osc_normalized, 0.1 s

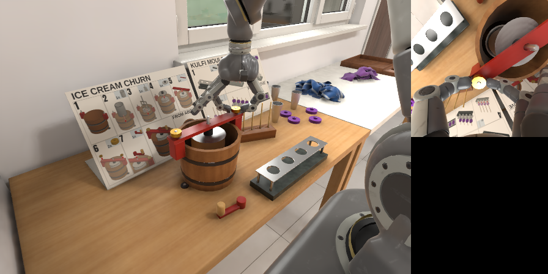R 537 -269 188, 0 0 -100, 69 73 0, 27, tips 0 -27 158, 30 124 157, 0 23 160, -30 122 160. Camera 102 248 503, 63 -57 -52, -67 -74 -1

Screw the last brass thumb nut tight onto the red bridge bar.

[0.000, 0.000, 0.000, 0.000, 0.000, -0.010, 0.88, 0.000, 0.021, -0.010, 0.000, -0.009, 0.008, 0.000, -0.029, -0.014, 0.000, -0.022, 0.018]
